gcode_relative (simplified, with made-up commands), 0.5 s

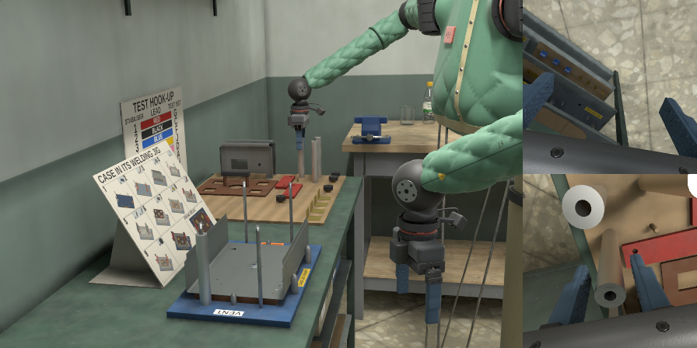R 354 -795 133, 0 0 -100, 43 90 0, 42. L 453 455 102, 0 0 -100, 0 100 0, 110. Base. Camera 871 1358 583, -16 -96 -24, -98 18 -4

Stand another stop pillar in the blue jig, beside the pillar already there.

T1 G91 G1 X0.0 Y-0.3 Z0.3 A0.1 B0.2 C0.0 S1.9
